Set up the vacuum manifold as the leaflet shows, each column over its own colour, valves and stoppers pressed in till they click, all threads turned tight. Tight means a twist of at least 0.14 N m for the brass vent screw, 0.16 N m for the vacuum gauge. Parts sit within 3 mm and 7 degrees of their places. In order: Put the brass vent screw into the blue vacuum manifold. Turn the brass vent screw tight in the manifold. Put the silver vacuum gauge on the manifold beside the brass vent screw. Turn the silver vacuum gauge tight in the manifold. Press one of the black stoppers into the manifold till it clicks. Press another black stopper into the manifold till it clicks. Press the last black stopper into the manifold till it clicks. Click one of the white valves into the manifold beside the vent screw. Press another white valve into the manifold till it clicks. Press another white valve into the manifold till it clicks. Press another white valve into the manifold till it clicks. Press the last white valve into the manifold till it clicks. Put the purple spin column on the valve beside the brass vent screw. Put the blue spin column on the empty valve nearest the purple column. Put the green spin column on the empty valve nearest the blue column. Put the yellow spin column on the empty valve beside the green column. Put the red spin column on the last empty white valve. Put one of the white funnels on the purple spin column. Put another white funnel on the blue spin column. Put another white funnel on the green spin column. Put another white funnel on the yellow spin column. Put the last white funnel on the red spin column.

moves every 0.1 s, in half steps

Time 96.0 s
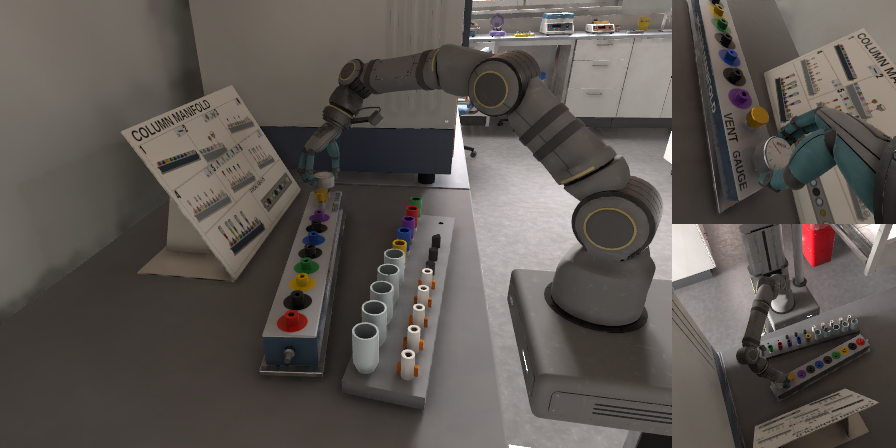C526 R488581476500600500410500456038t511508604i520559605m506559605e564529437

R501498506500626500500t503517498m499495498
R501498504500628500500i499494498
R501498504500630500500i499493498m500494498
R501500504502630500500i499492498
R502500502502630500500
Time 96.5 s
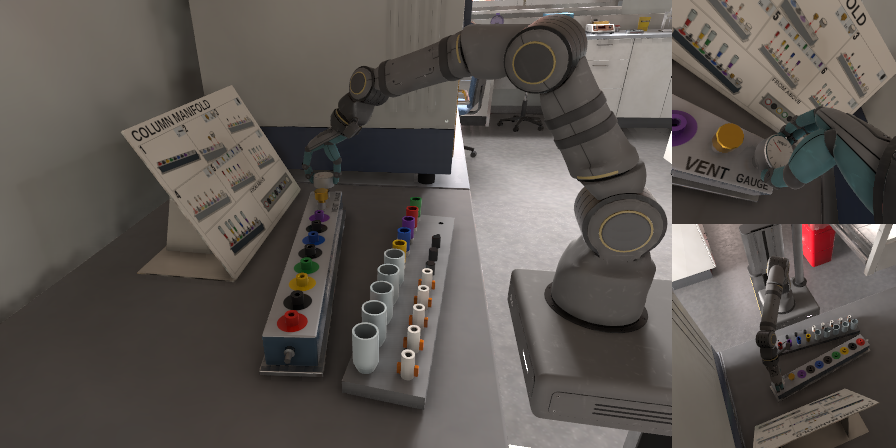C526 R489581477501600499413502549036t512511604i520560605m505559605e570516419

R502500502502628500500e450518407
R502498502502628500500
R502498502504630501500
R502496502504630501500
R502496500504630499500
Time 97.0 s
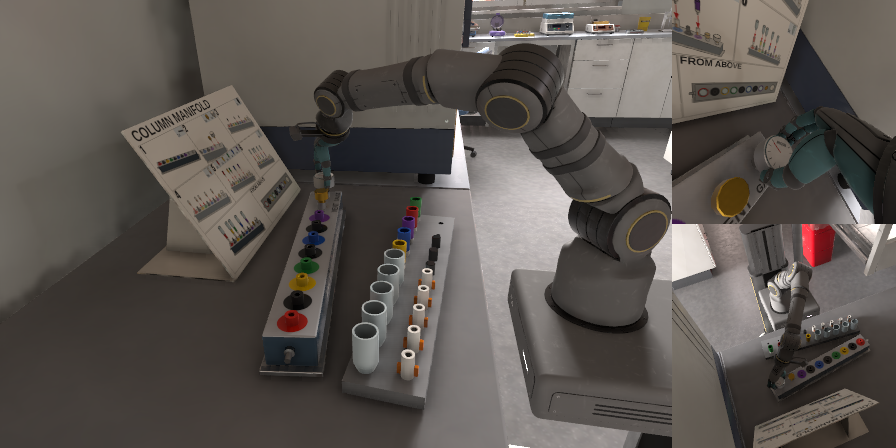C526 R490581478500600499490501600037t512510604i520559605m505558605e556525402

R502498498502628498500
R502498498502624498500
R502498498502610498500
R502498498502572498500
R502498500500536498500
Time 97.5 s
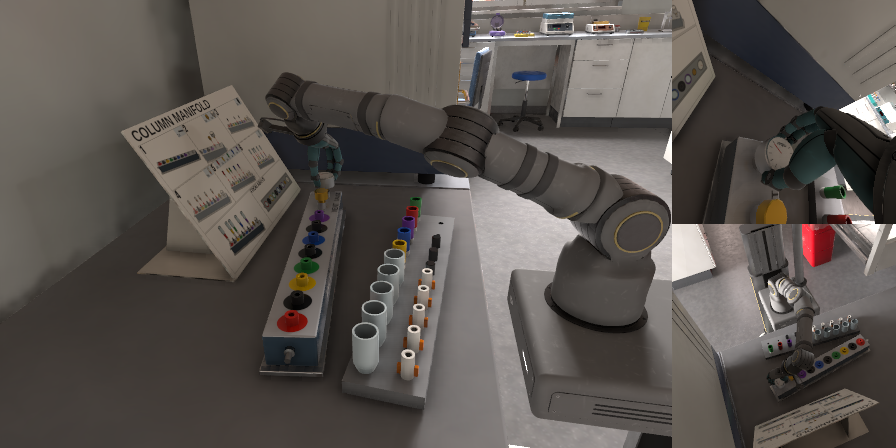C526 R490581477500600500561500580037t510510604i520559605m505559605e542544412

R502498500t506515499
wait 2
Rt503511499i499495499m500496499
Rt500503500i500499500m500499500
Rt499499500i500501500m500501500
R500498502500494500500t500499500i500501500m500502500
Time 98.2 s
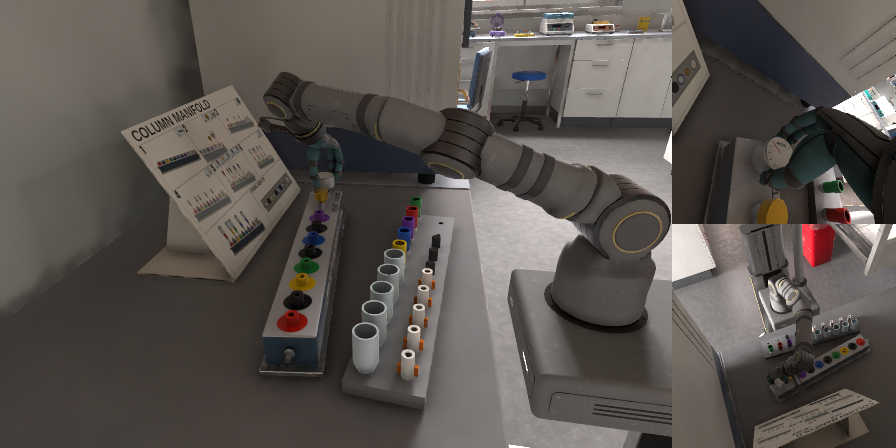C526 R490581477500600500564500576039t511508605i520560605m505559605e542546415

R498498502500462500500t500498500i500502500m500502500
R496498503500426500500t500498500i500503500m500503500
R498498502500396500500t501495500i500509500m500508500
R498502502500382500500i500509500m500510500
R496502499500374500500t501498500
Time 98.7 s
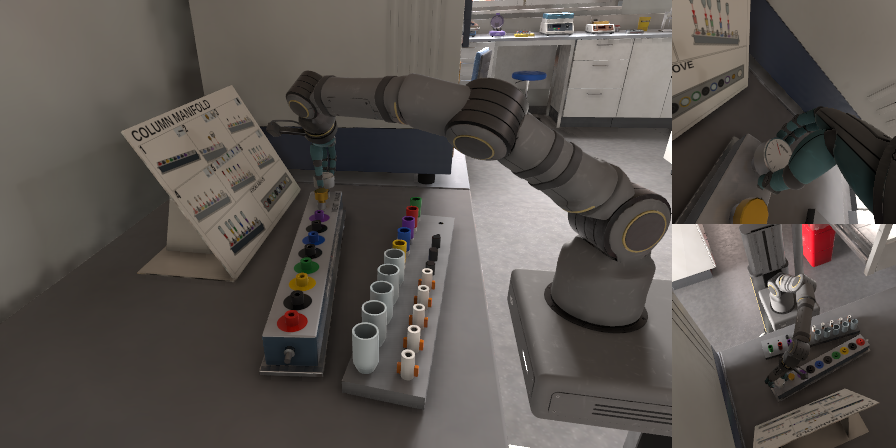C526 R490580478500600499526501597049t511505605i520566605m505565605e549532402

R496502499500372500500t501501500i500504500
R494502497500370500500t501503500
R494500499502372500500t501504500
R494498497502372502500
R496494499502372502500
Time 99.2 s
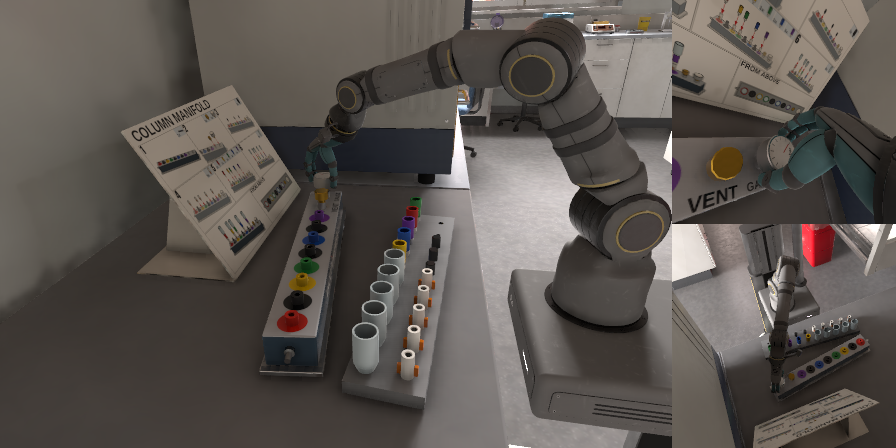C526 R489581477502600499428502570052t513506604i520572605m505571605e567517412

R496492497500372502500
R496492499499370504500e501522583
R496496497497370504500
R496498497496370503500
R499498496496372501500
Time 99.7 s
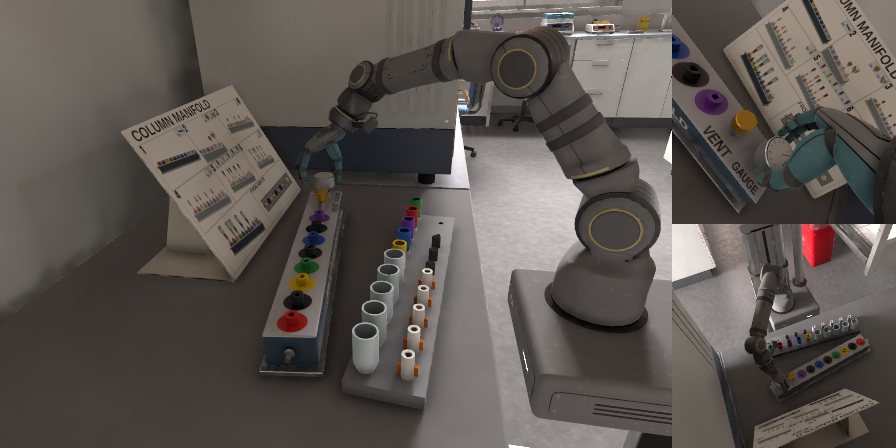C526 R488581476501600501400501491052t513507604i520572605m505571605e568521429

R502498498496376501500
R504500499498402500500
R504502501498442500500t499501500
R504502499498476500500
Rt499501500
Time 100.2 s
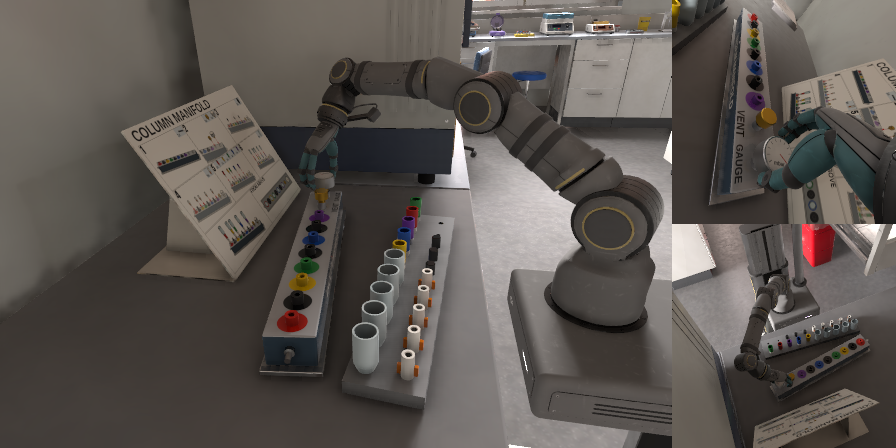C526 R488580476500600501431501427053t513506604i520572605m505571605e560537442

R502500500t500501500
hold
hold
hold
Rt500505500i500495500m500495500
hold
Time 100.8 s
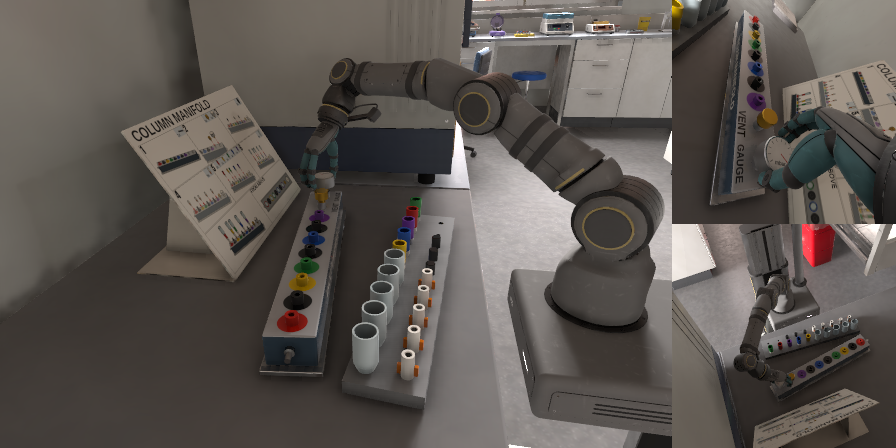C526 R488580476500600500432500426051t512507604i520571605m505570605e560538443

Rt500501500i500495500m500495500
Rt500499500i500495500m500495500
Ri500495500m500495500
Ri500495500m500495500
Ri500495500m500495500
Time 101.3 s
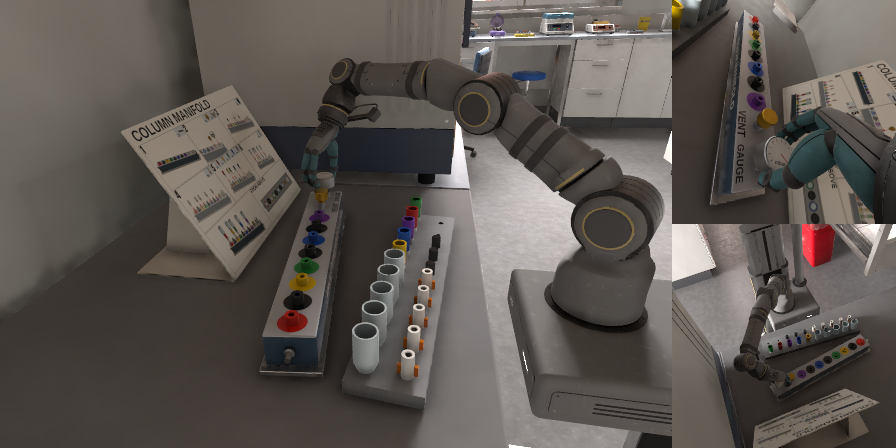C526 R488580476500600500432500426043t512507604i520563605m505562605e560538443

R500500500500506500500i500495500m500495500
R498500502500540500500i500495500m500495500
R497500504500580500500t500502500i500499500m500499500
R499498506500610500500t501508500i500498499m500498499
R501498504500624500500t502515499i499495499m500496498
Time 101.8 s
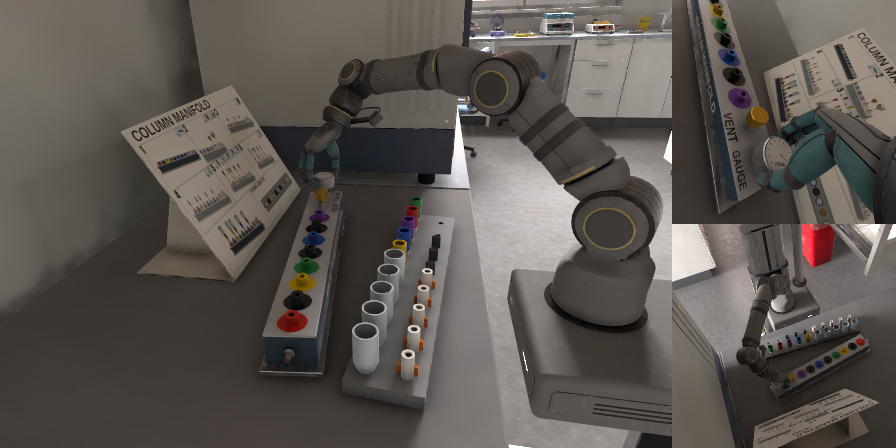C526 R488581476500600500410500457040t511507604i520559606m505559606e565527436

R501498504500628500500t503518498i499493498m500494497
R501498504500628500500
R501498504502628500500t503517498i499490498m500491498
R502500502502628500500m500491498
R502500502502628500500e460506406
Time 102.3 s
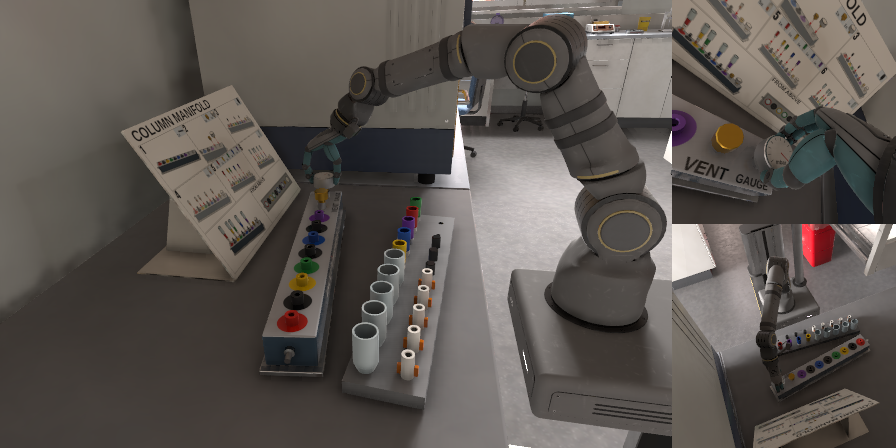C526 R489581477501600499413501549037t512510604i520559605m505559605e570516417

R502500502502628500500
R502498502502630500500
R504498501504630499500
R502498500504630499500
R502498498504630499500
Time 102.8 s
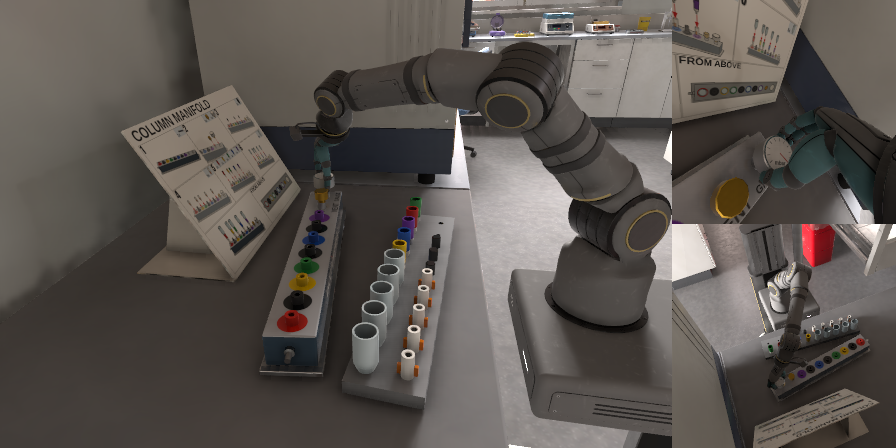C526 R490581478500600498481502598037t512509604i520558605m505558605e554526402

R502498498502626498500
R501498496502620498500
R501498496500590498500
R500500498500552498500t506518498i499492498
hold
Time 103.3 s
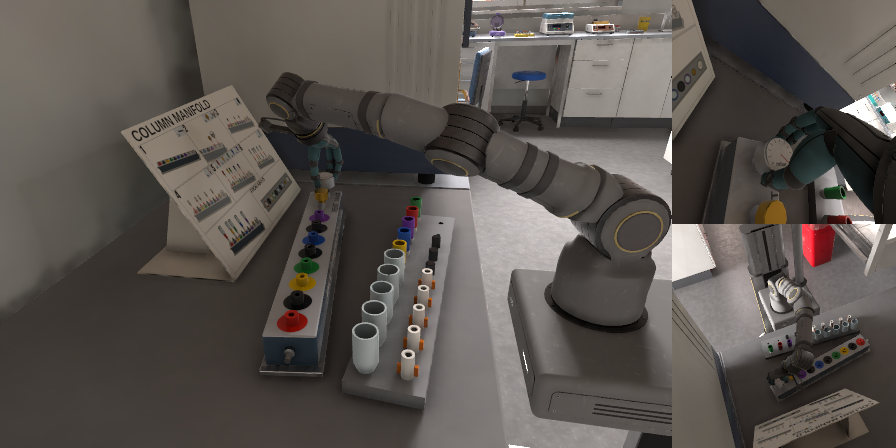C526 R490581477500600500562500578037t510509604i520558606m505558606e542545414

hold
hold
R500500502500500500500
hold
hold
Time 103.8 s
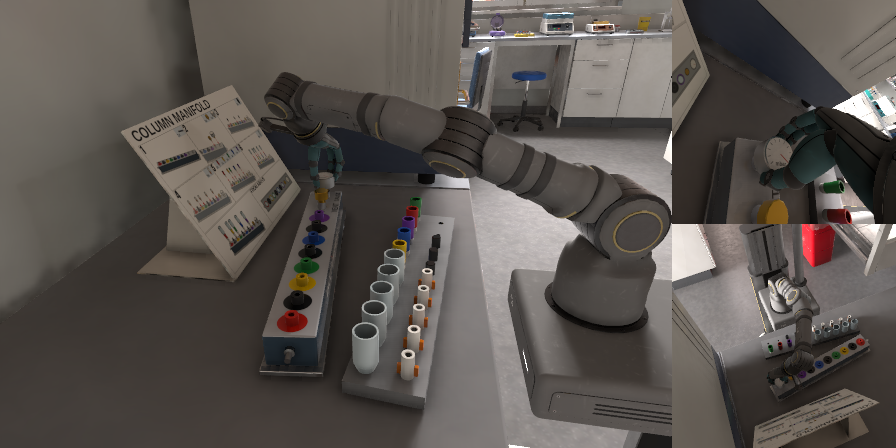C526 R491581477500600500564500577037t511508604i520558605m505557606e542545414

Rt506518498
hold
Rt504510500i499496499m500496499
R498498502t500501500i500499500m500499500
Rt499499500i500501500m500501500
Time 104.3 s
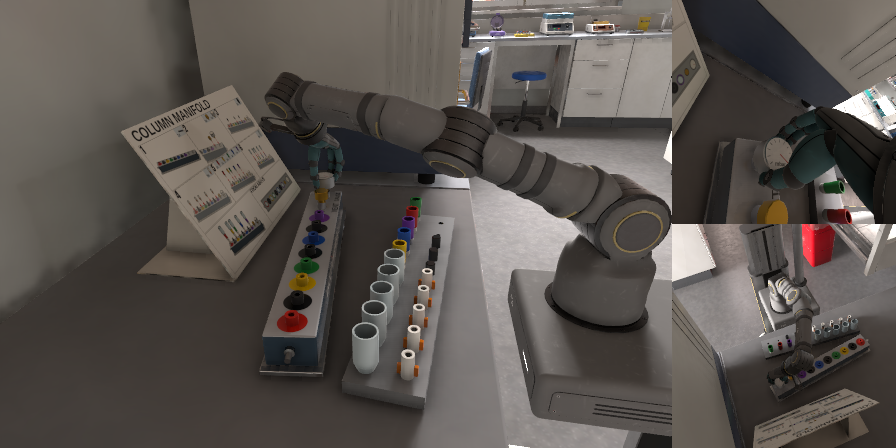C526 R491581477499600500564500576038t511507605i520558606m505558606e542545414

Rt500499500i500502500m500502500
R496500499500482498500t501499500i500503500m500503500
R496500499500448498500t501498500i500503500m500503500
R496498499500414500500t501494500i500511500m500511500
R498498500500390500500t501496500i500511500m500511500
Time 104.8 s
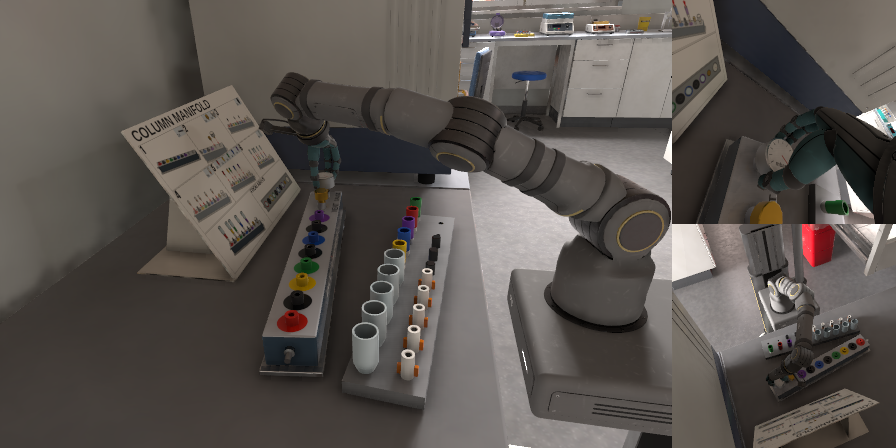C526 R490581478500600500550500586044t511505605i520562606m505561606e544539407

R498500502500378500500t501500500
R496502499500372500500t501503500
R496502499500370500500t501505500
R494502497500370500500
R494500499500372500500
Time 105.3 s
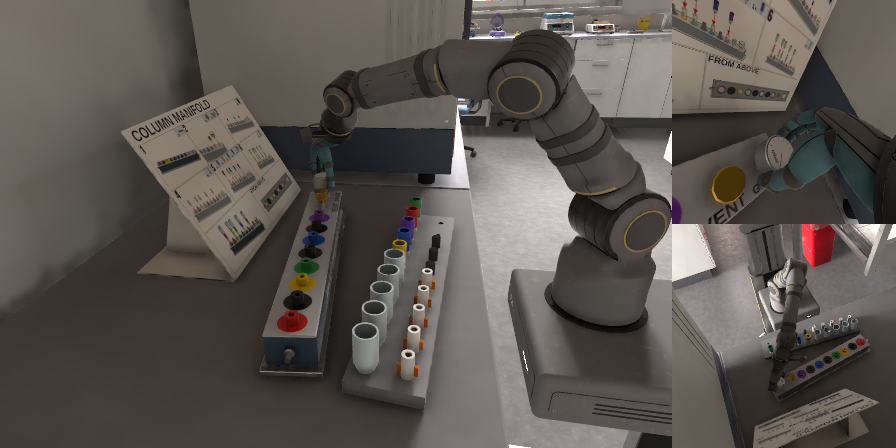C526 R489581477501600499453502588053t512506605i520572606m505571606e562520406

R494496499502372502500
R496492499501372504500
R496492497499372504500
R496494497497370504500
R496496497498370502500
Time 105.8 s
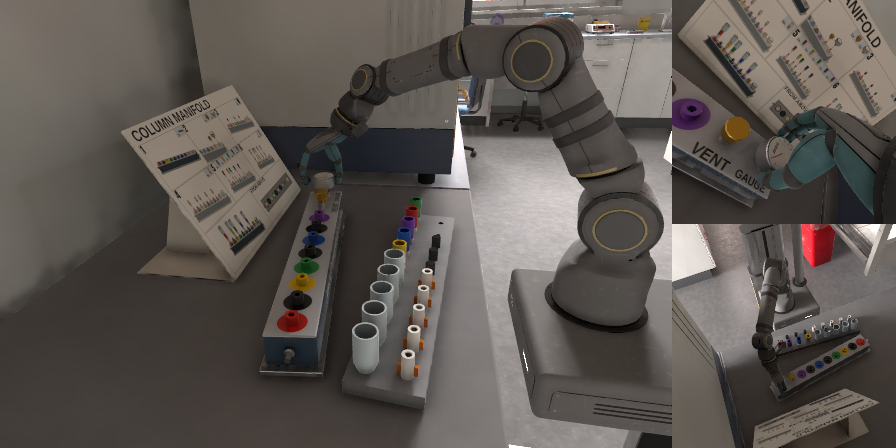C526 R488581476502600501401502512053t513506605i520572606m505571606e571518425

R498498498498370502500
R500498498498374502500
R502500498496384501500
R504500501496418501500
R504502501496456499500t499502500
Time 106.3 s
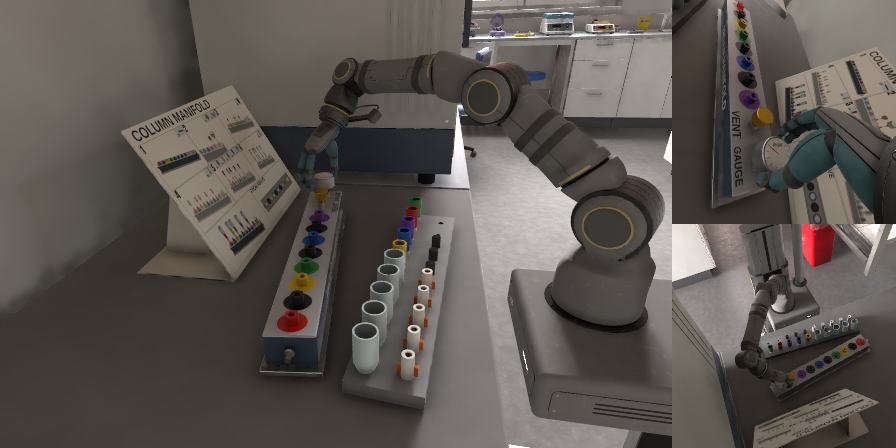C526 R488580476500600501428500431053t513506605i520572606m505571606e562535442

hold
hold
R502500500500500500500t500501500
hold
hold
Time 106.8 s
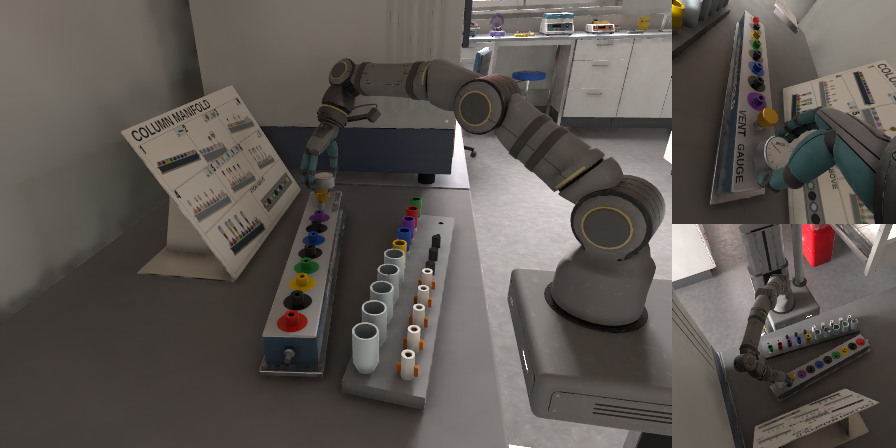C526 R488581476500600500433500426052t512507605i520572606m505571606e560538444

hold
R500498500t500502500i500499500m500497500
R500496500t500505500i500496500m500494500
hold
Rt500499500i500496500m500494500
Rt500499500i500495500m500494500
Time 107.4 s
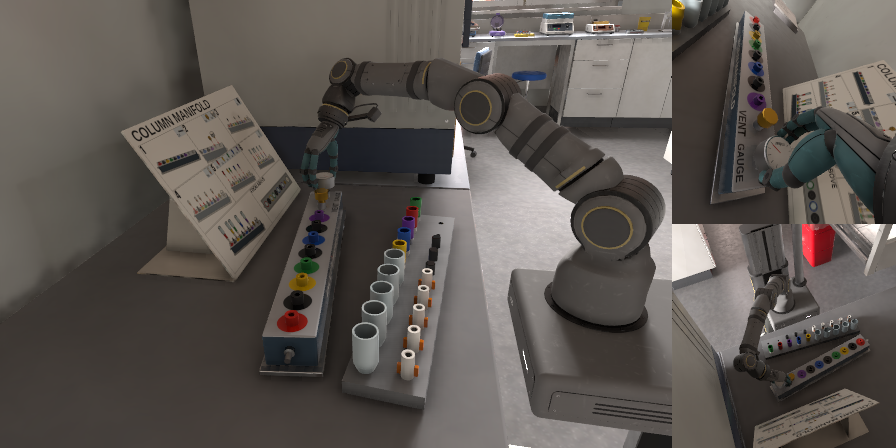C526 R488580476500600500433500426046t513508605i520568606m505566606e560538444

Ri500495500m500494500
Ri500495500m500494500
R498500500500508500500i500494500m500494500
R498500502500542500500i500494500m500498499
R497500504500580500500i500494500e538414441
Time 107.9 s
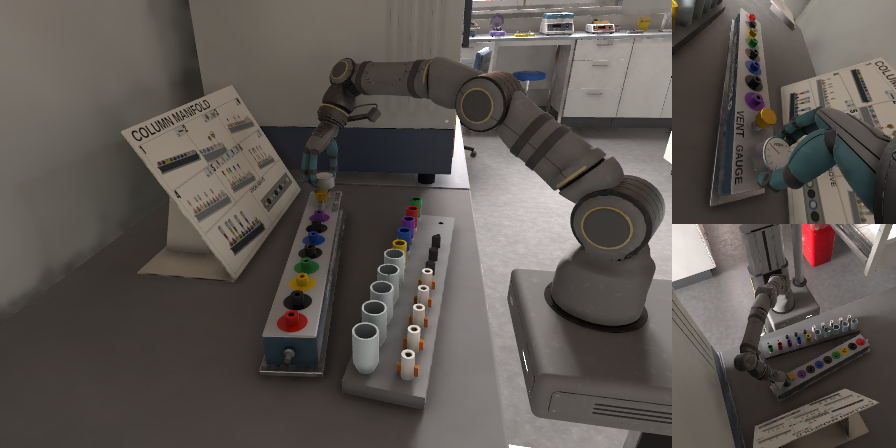C526 R488581476500600500428500431041t512506605i520560606m505559606e562535442

R499498504500610500500
R501498506500624500500t501506500i499497499m500496499
R503498506500628500500t501513499i499495498m500493498
R503500506502628500500t502518499i499493498m500491498
R503500504502628500500
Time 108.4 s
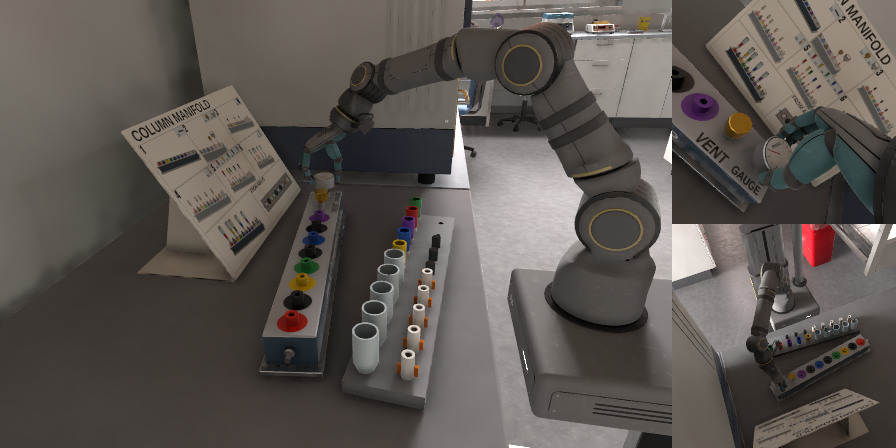C526 R488581477501600499401501513037t512508604i520558605m505558605e570518425

R503500504502628500500
R504502503500628500500t502514499m499491497
R504500503502628500500i498491498
R504500503502628498500e421550415
R504498501504630499500
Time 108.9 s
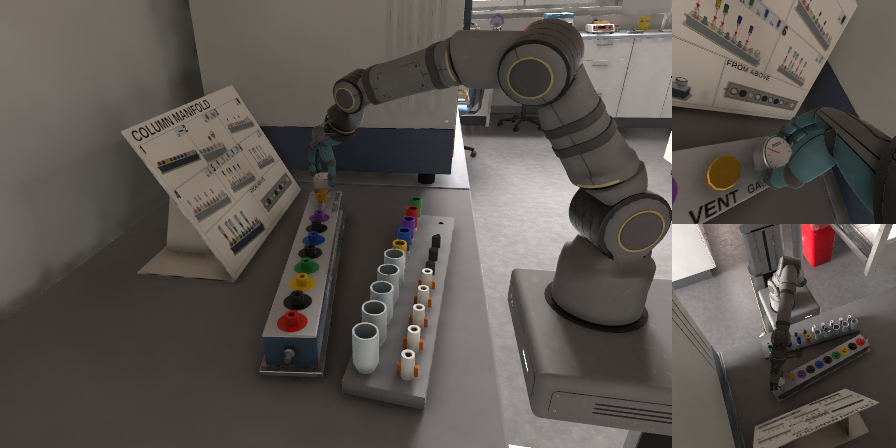C526 R489581478500600498454502589037t513509605i520559606m505558605e563519407

R504498501504630499500
R504498499504630499500
R502498498502624498500
R503498496500618498500
R503500496500590498500t503516498i499493498
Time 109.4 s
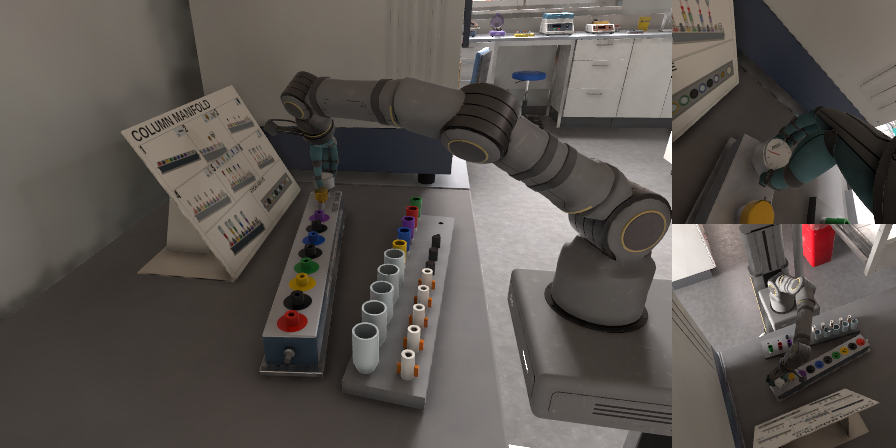C526 R490580478499600500545501589037t511508605i520558605m505557605e545539407

R503500496500552498500
R500500498
hold
hold
R498500500498500498500t503515498i499494498
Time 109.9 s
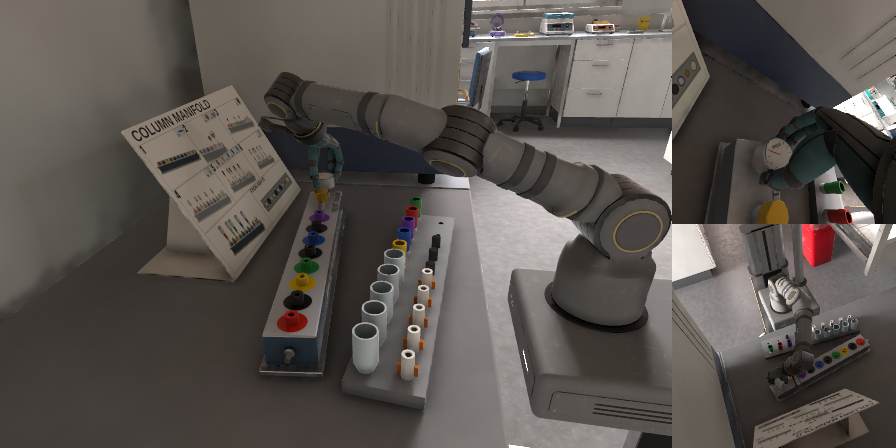C526 R490581477499600501564500576037t511508605i520558605m505557605e542545414

Rt502507500i500497500m500496499
Rt500499500i500500501m500500501
Ri500501500m500501500
R498500500500492500500t500498500i500501500m500501500
R498500502500462500500t500498500i500502499m500502499
